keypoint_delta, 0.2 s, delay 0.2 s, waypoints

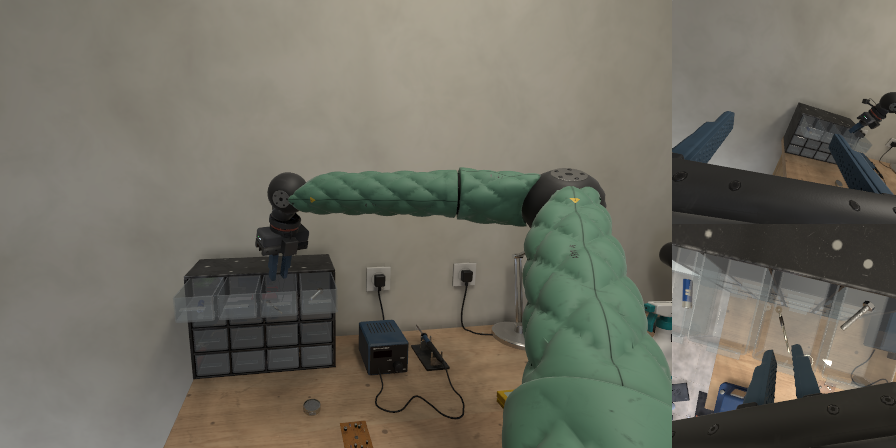R -139 263 768, -18 95 26, 82 0 57, 19. L -533 100 271, -5 7 100, 99 -11 6, 110. Camera 362, 0 18 98, 100 0 0

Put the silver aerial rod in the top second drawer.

R495522506500499501500499501 L500500500499501500499501500
